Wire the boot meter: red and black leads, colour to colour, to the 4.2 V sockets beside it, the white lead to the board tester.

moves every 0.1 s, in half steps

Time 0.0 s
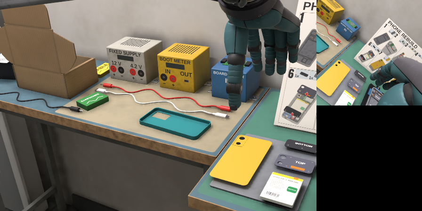C527 R524561381500600501550500587093t515490622i521603619m504605623r487605619l472601598e490513363

R500498502
Rm500499500
Ri498500500m500485501r500493502l500498501
Ri496500500m500461494r500464501l501481507
Ri495500500m501442477r501442485l504457503
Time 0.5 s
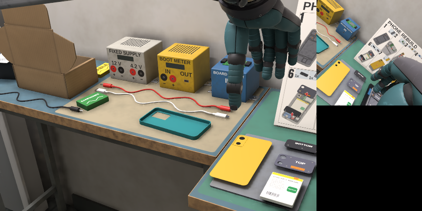C527 R524561381500600501550500587086t515490622i519603619m504578622r487584623l472591603e490513363

Rm502448466r503439464l509439482
Rm502470470r504461461l509451468
Ri499500500m501489483r503483472
Rm501497493l503492483
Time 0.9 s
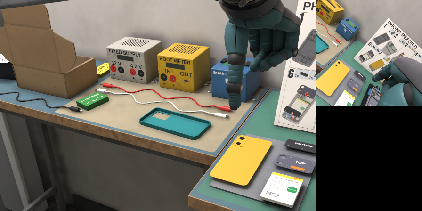C527 R524561381500600501550500587065t515490622i516603619m506537588r491532582l481534575e490513363

R500500504r500498494l502498494
R493504516500500502500t500504500i500497501l501499497
R489508523502500504500t500508500i500494502r500500498
R491506520t500510500i500491503
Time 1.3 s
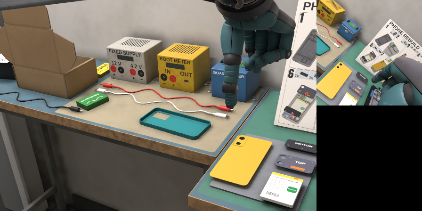C527 R523563384498600501550500587057t515496622i516599620m506536587r491531578l481532571e489514365

Rt500511500i499490503
Rt500511500i499489502
R500498502t500511500i500489502
Rt500510500i500489501
